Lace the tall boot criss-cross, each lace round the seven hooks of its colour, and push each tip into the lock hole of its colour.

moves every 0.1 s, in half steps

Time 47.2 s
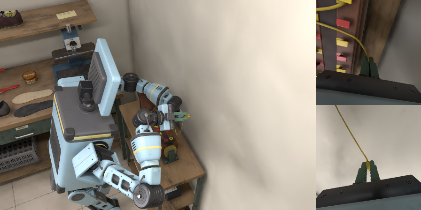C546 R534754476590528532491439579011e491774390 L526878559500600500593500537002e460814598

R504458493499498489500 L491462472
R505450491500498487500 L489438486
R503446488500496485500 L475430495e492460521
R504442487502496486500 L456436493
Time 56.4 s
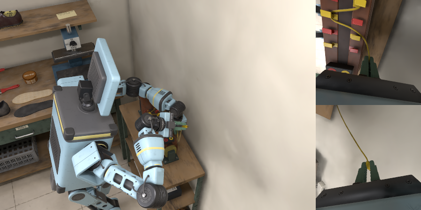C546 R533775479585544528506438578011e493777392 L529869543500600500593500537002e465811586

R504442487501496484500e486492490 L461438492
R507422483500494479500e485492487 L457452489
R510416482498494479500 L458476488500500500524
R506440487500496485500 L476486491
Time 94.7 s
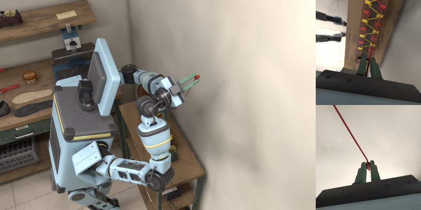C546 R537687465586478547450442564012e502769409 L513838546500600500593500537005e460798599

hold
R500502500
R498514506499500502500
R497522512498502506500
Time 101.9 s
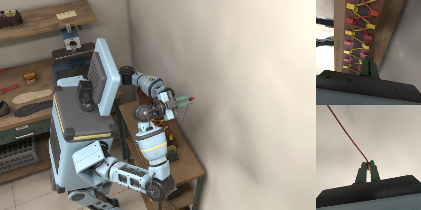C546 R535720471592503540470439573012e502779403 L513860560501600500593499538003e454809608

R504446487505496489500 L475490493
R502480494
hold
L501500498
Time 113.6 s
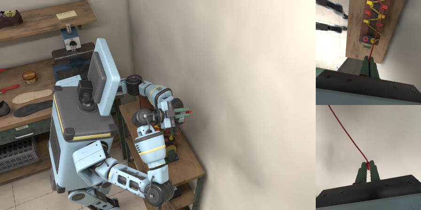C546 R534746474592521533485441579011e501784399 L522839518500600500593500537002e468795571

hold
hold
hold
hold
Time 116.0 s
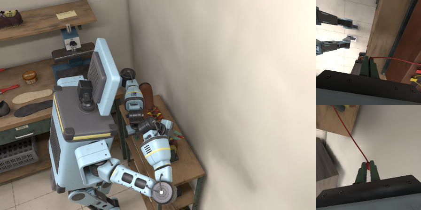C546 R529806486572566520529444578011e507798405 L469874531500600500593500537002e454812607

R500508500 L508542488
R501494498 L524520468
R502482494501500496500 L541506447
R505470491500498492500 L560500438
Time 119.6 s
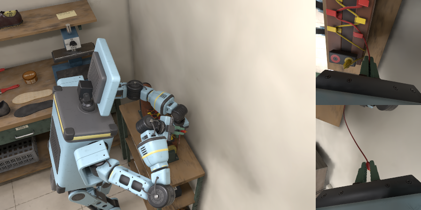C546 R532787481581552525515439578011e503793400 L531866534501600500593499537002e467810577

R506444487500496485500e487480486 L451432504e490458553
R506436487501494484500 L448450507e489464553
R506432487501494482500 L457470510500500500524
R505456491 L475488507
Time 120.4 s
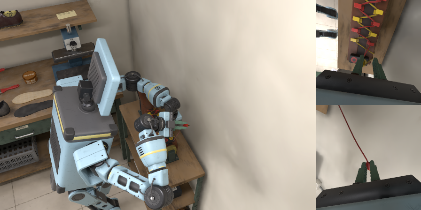C546 R533773478586542528504438579011e501789397 L521857536501600500593499537026e464804589

hold
hold
hold
hold
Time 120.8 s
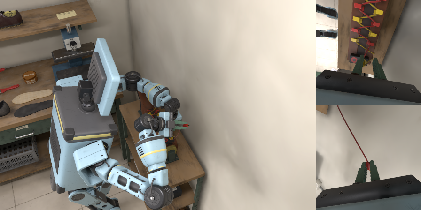C546 R533773478586542528504438579011e501789397 L520857536501600500593499537026e464804589

hold
hold
hold
hold
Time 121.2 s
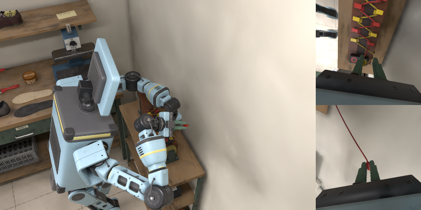C546 R533773478586542528504438579011e501789397 L520857536501600500593499537026e464804589

hold
hold
hold
hold
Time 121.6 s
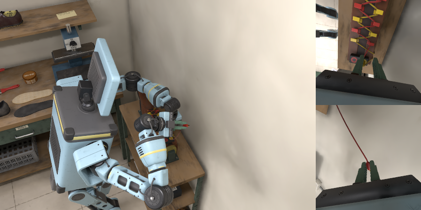C546 R533773478586542528504438579011e501789397 L520857536501600500593499537026e464804589

hold
hold
hold
hold
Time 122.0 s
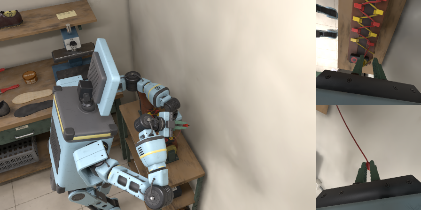C546 R533773478586542528504438579011e501789397 L520857536501600500593499537026e464804589

hold
hold
hold
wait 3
R499498504503500505500 L498494506
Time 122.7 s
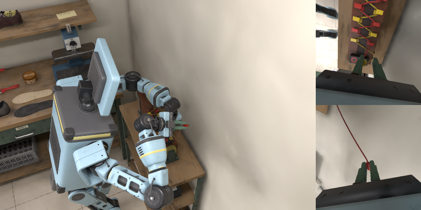C546 R533773478586542528504438579011e501789397 L520857536501600500593499537026e464804589

R499496510503498509500 L494484513
R497490518506498516500 L488472526
R497488524510498524500 L482466539
R495486530514498529500 L474464553
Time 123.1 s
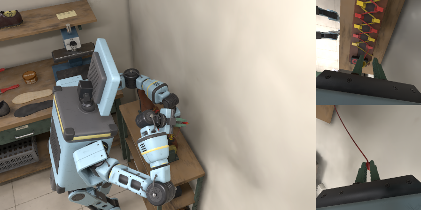C546 R532771481580551532511435575011e503787401 L518851542501600500593499537026e462801594

R494484534516496532500 L465468563501500502500
R494480536515496534500e512478531 L456476570e461486568
R494480536515496534500e504468522 L451486575e453490574
R492480535515496534500e503474524 L448492578e447498572
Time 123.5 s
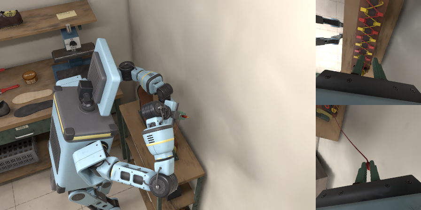C546 R531767489565564541526431568011e506782408 L509846556500600500593500537026e454799609

R492480535516496536500e510482530 L448494576499500502500e444502569
R494478536516496536500 L457496567e448500556
R494480536515498534500 L465500556
R490478535516498532500 L476496539
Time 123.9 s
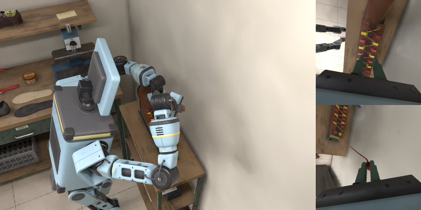C546 R530762496545573551542432561011e508778415 L500845571500600500593500537026e443799622

R483484535517496534500 L483502522
R473484534517496534500 L493498508
R461488534515496534500
R444492535515496536500 L500500500
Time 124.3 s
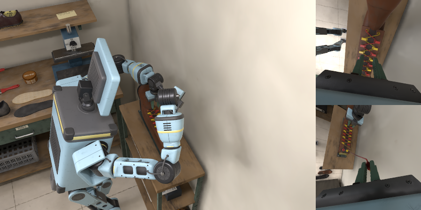C546 R524759504524576561557438554011e510777422 L498845574499600500593500537026e440799624

R433494536516496536500
R428496537516496536500
R429498535515496536500
R432502534515496534500
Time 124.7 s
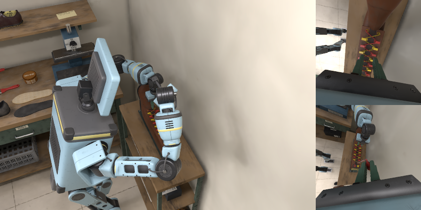C546 R509758512502571570571450549011e511780426 L497845574499600500593500537026e440799624

R439512530517496534500
R448536522517496534500
R458558515515496534500
R466582509515496534500
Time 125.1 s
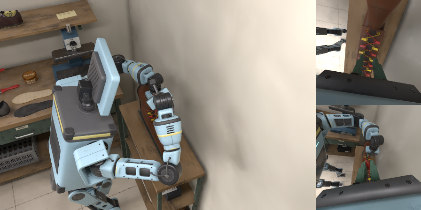C546 R497765518484560578581463545011e513790424 L497845574499600500593501537026e440799624

R474596503515496534500
R477602500513496533500
R480602498514494531500
R484602497512496529500
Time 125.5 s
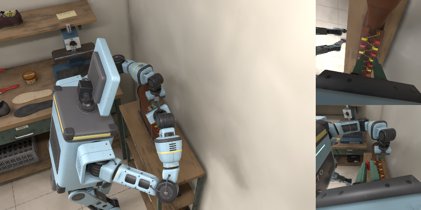C546 R492787518468545583587479545011e509813414 L497845574499600500593500537026e440799624

R489602495511496526500
R496606493511496526500
R501606490512498524500
R507602492508498521500
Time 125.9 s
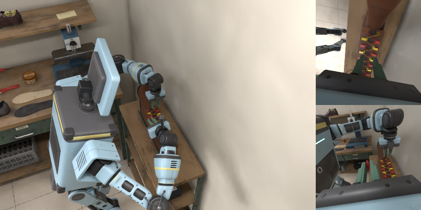C546 R491810517459530586589492545011e499832404 L497845574499600500593500537026e440799624

R514602496507498519500
R527598506506498514500e462564503
R539592516503498509500
R551586525501500504500
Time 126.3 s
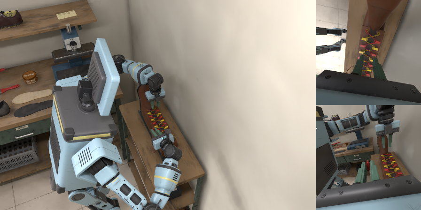C546 R497832517454521586588500547011e490846404 L497845574499600500593500537026e440799624

R557580532
R556574529500500500500
R549564525
R538552520
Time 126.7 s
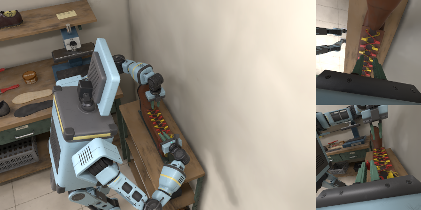C546 R508848523454520586588500547011e491852414 L497845574499600500593500537026e440799624

R525538514
R515524506
R508512502
R504504501
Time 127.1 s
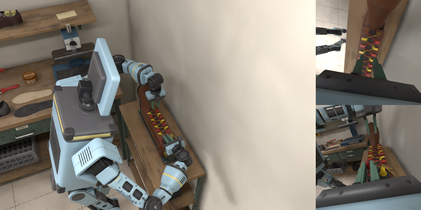C546 R512854525454520586588500547011e491854417 L497845574499600500593500537026e440799624

hold
hold
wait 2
R502504499
R507508498500502500500
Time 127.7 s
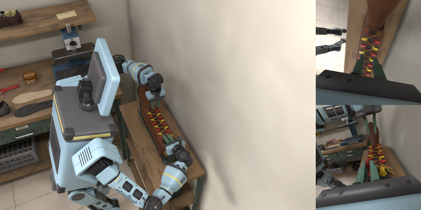C546 R513854525454521587588500547011e491854417 L497845574499600500593500537026e440799624

R505508497
R502508499
R500508500
R499510502
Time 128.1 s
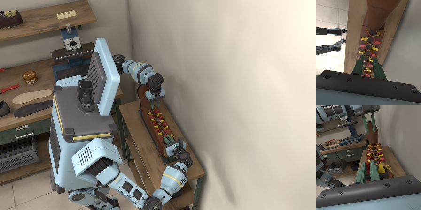C546 R513856525455520587589500546011e490855417 L497845574499600500593500537026e440799624

R500514500498500499500
R500516500
hold
R500508500498500499500
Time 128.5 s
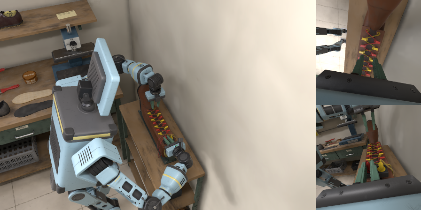C546 R513858525455521587589500546011e490855417 L497845574499600500593500537026e440799624

hold
hold
R500514500
R499524502496500499500
R498530501494500498500
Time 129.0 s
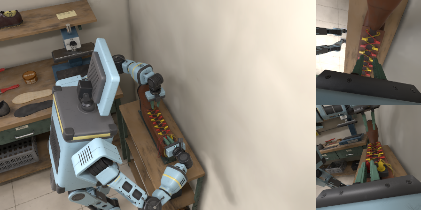C546 R513859525455521587589500546011e490855418 L497845574499600500593500537026e440799624

R498534501493500496500
R498528501
hold
hold
hold
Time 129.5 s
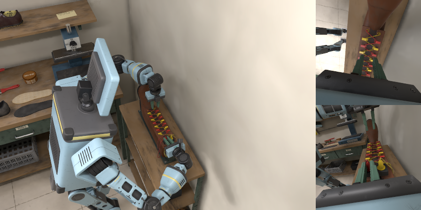C546 R513860525455520587589499546011e489856418 L497845574499600500593500537026e440799624

R499522502494500500500
R499514502
R499506502496500501500
R500500500498500499500
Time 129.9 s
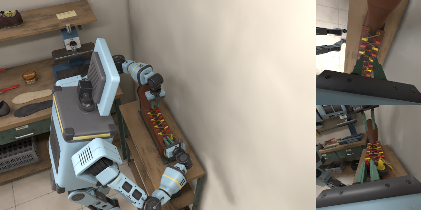C546 R513860525455520587589500546011e489856418 L497845574499600500593501537026e440799624

R500500500500500500500
hold
hold
hold
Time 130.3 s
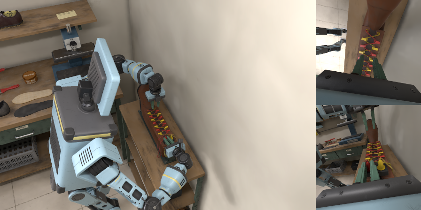C546 R513860525455520587589500546011e489856418 L497845574499600500593500537026e440799624

R500498500500500500510 L498498499500500500540
L496492499500500500540
R504498495 L492484498500500500540
R506496487 L491480495500500500540
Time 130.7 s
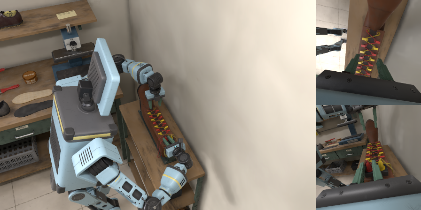C546 R514859525455520587589500546021e489856417 L497843574500600500593500538058e440798624

R511486476 L489478495500500500540
R517478463500500500540 L489476495500500500538
R524464453500500500540 L489476495
R527456445500500500540 L489478495
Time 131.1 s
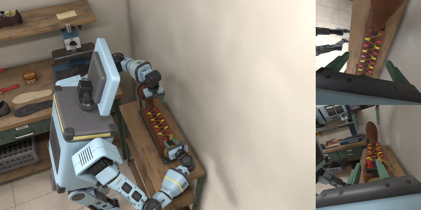C546 R517854517455521587589500546050e490852413 L494837573500600500593500538110e439796625

R524452447500500500540 L490484497
R518454453500498500540 L494490498
R512466468500498500532 L498496499
R510478480
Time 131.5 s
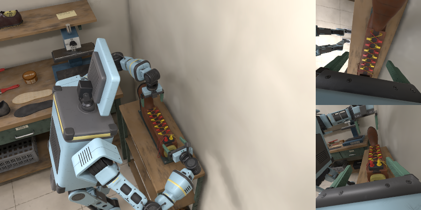C546 R521844507455521587589500546107e491847407 L493835572500600500593500538110e439795625

R505490491 L500500500
hold
hold
hold
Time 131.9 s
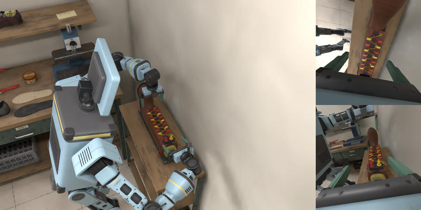C546 R522843506455521587589500546110e491846406 L493835572500600500593500538110e439795625

hold
hold
hold
hold
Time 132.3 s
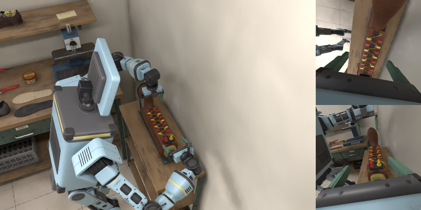C546 R522843506455521587589500546110e491846406 L493835572500600500593500538110e439795625

hold
hold
hold
hold
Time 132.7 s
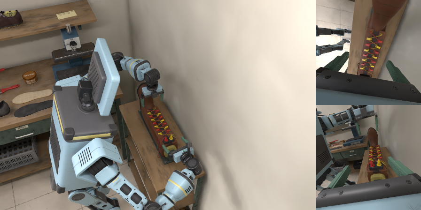C546 R522843506455521587589500546110e491846406 L493835572500600500593500538110e439795625

done
